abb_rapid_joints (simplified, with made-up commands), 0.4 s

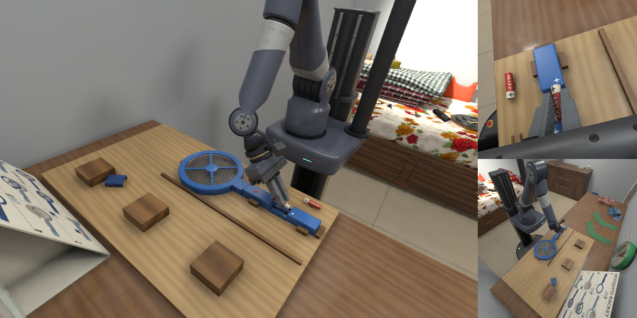R joints 1 43 112 58 47 37, 395 130 73, -4 62 -79, 100 6 -1, 12. Torso joints 502. Camera 854 336 528, -65 -51 -57, -65 76 6
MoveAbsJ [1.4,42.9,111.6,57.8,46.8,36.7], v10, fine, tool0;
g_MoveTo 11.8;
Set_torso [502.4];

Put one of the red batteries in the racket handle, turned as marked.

MoveAbsJ [1.2,43.4,111.9,58.8,45.6,35.9], v10, fine, tool0;
g_MoveTo 0.4;
